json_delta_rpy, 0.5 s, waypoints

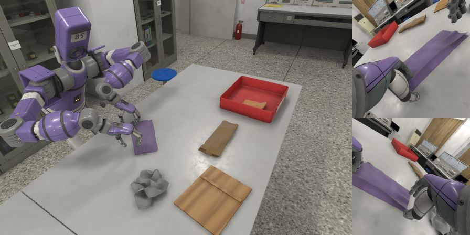R 607 -153 867, 14 15 -98, 69 69 21, 47, tips 15 16 124, 21 78 125, 4 78 125, -13 78 122. L 454 -3 822, -4 -3 -100, -81 -58 6, 48, tips 15 -15 125, 21 -78 125, 4 -78 125, -13 -78 121. Base. Camera 1199 -678 1543, -44 68 -59, 85 52 -4

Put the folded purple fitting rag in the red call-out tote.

{"right": {"position": {"x": 0.0, "y": 0.1, "z": 0.8}, "thumb": {"thumb_x": 0.0, "thumb_y": 0.1, "thumb_z": 0.0}, "index": {"index_x": -0.1, "index_y": 0.0, "index_z": -0.2}, "middle": {"middle_x": -0.3, "middle_y": 0.2, "middle_z": -0.4}, "ring": {"ring_x": -0.3, "ring_y": 0.2, "ring_z": 0.1}}, "left": {"position": {"x": -16.4, "y": -15.7, "z": 0.2}, "rotation": {"roll": 0.0, "pitch": 0.0, "yaw": 0.1}, "thumb": {"thumb_x": 0.1, "thumb_y": -0.1, "thumb_z": 0.0}, "index": {"index_x": -0.2, "index_y": 0.0, "index_z": -0.1}, "middle": {"middle_x": 0.3, "middle_y": 0.1, "middle_z": 0.2}, "ring": {"ring_x": 0.0, "ring_y": -0.1, "ring_z": 0.0}}, "base": {"forward": 0.1, "left": 0.1, "turn_left": 0.0}}
